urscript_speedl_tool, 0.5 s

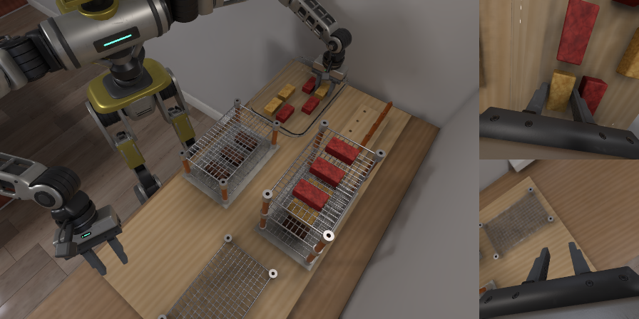R -281 641 140, 25 87 -44, -87 0 -49, 36. L 302 790 794, 0 100 -1, -79 0 62, 41. Base. Camera 828, -1 85 53, 100 1 0

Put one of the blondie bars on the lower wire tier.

speedl(in_tool([0.000, 0.000, 0.000, 0.00, 0.00, 0.00]), a=5) # right
rq_move(172) # right
speedl(in_tool([0.000, 0.000, 0.000, 0.00, 0.00, 0.00]), a=5) # left
rq_move(173) # left
set_base([0.000, 0.000, 0.000])
